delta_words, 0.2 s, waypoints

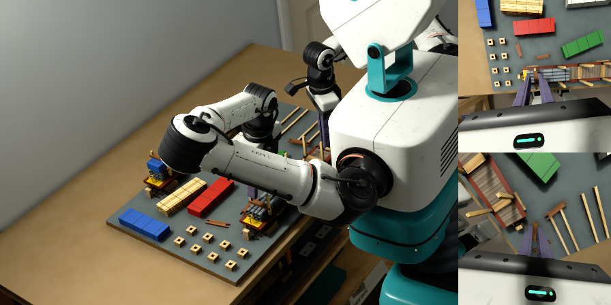R 81 1167 1604, 0 100 0, -24 0 97, 12. L -103 1079 1334, -14 98 10, 56 0 83, 21. Base. Camera 1203, -9 58 81, 99 15 0

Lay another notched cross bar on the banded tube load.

R up 30 close 12 L left 20 up 20 ccw 14 tipright 1 B500500500
